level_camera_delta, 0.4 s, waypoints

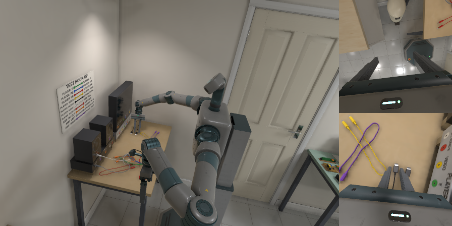R -171 1094 1656, 2 90 -44, -100 0 -3, 30. L -9 803 716, 0 100 0, 16 0 99, 128. Base. Camera 1918, 6 46 89, 99 -13 0

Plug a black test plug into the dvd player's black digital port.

R500506498500500500500 L500500501500500500500 B500501500
